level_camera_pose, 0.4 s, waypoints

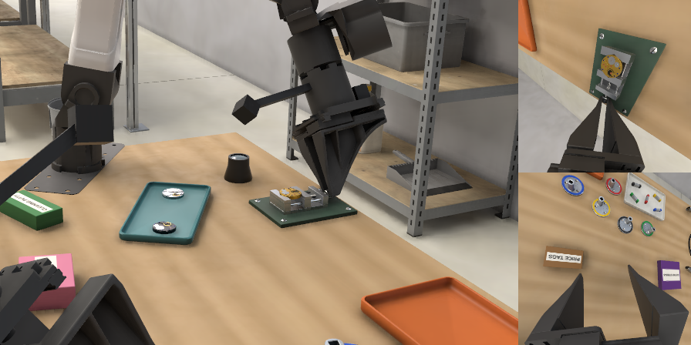R -71 284 426, 60 79 9, 68 -44 -59, 75. L 100 377 971, 35 84 -42, -40 54 74, 10. Camera 397, 1 35 94, 100 -4 0
R482571356560579509568456441075 L525594493535584458460554574010

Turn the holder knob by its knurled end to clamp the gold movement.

L525594493546562437470578555025
